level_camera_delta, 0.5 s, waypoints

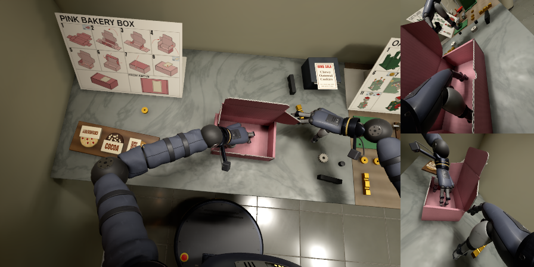R 377 846 241, -31 95 -2, -77 -24 58, 96, tips 15 -11 123, 22 104 125, 6 105 125, -10 41 66, -21 40 59. L 151 933 211, 2 100 2, -95 2 -30, 96, tips 15 10 124, 24 -100 126, 6 -106 124, -9 -40 64, -21 -39 57. Base. Camera 947, 1 97 26, 100 -1 0

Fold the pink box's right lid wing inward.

R444500459486537509500t500500501i503500500m500500500r500500500l499500499 L497510498498500502486t501496501i500498500m500504502r499499496l501498496 B500500500
